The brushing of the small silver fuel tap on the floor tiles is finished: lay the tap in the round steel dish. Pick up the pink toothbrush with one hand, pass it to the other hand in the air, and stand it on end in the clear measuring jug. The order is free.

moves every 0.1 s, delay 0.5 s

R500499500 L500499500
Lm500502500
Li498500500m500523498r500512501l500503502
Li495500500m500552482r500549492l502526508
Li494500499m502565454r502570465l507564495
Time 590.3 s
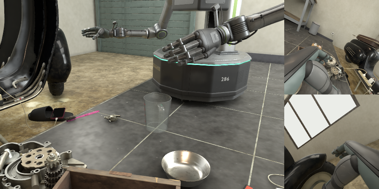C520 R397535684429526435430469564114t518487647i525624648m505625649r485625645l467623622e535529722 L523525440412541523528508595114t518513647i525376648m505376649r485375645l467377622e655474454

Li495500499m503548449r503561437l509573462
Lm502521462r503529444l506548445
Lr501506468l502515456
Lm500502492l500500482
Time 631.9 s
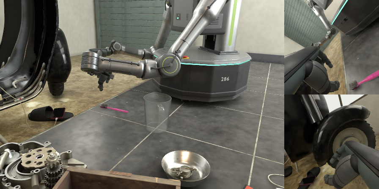C520 R411575622480553418404473506026t518525648i518585649m507552588r488548579l474546571e526571694 L451582525482587546466539414029t518477648i518412649m508449588r488452579l474454571e526551495

R513516435506476495500 L530480502515492499500
R515517435506476496500 L533478503515492498500
R516517435506477496500 L535476503514491498500
R518518436506478497500 L536475504514490497500
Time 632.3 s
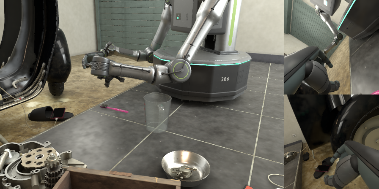C520 R415580600505558419405478479029t517524648i518588649m507552588r488548579l475546571e516571680 L459576526477577559471553420029t518477648i518412649m508449588r488452579l474454571e536556491

R520518436506478497500 L538473504513490496500
R522520437506479497500 L538472504513490496500
R524520437506479497500 L538472504512490495500
R526522439506480498500 L537474504511490495500
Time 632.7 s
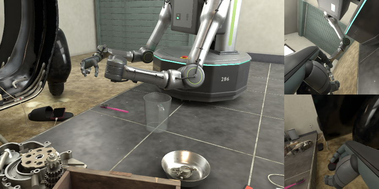C520 R420586579529561427413485453029t517524648i518588649m507552588r488548579l475546571e506568664 L468569527472567569478565427029t518477648i518412649m508449588r488452579l474454571e550561488

R528523442506482499500 L535475504510491495500
R528524448506484499500 L531478504508492496500
R527524456505487500500 L526480504507493497500
R522522468504491500500 L521484503506494497500
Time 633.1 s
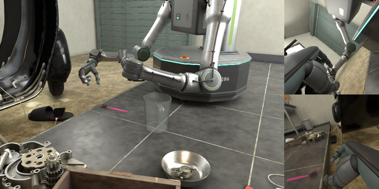C520 R428592559548564440427491432029t517524648i518588649m507552588r488548579l475546571e497562646 L480560528466558574490576435029t518477648i518412649m508449588r488452579l474454571e568565485

R517520480 L516488502505496498500
R510513489501498501500 L510492502
hold
hold
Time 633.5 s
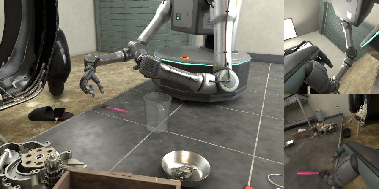C520 R438601540561566456443498418029t517524648i518588649m507552588r488548579l475546571e489552629 L491552530461553576500582443029t518477648i518412649m508449588r488452579l474454571e585566482

hold
hold
hold
hold
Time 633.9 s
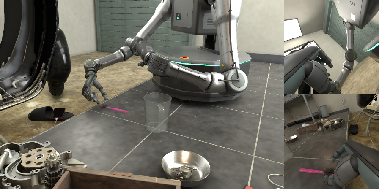C520 R443607534564567461448500414029t517524648i518588649m507552588r488548579l475546571e486545621 L496548530459550576505585447029t518477648i518412649m508449588r488452579l474454571e594566481

R500498500
R500497500 L499500501
hold
hold
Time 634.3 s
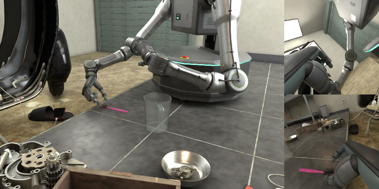C520 R443607534563567462448500414029t517524648i518588649m507552588r488548579l475546571e486545621 L496548530459550576505585447029t518477648i518412649m508449588r488452579l474454571e594566481

L500499500
hold
hold
hold
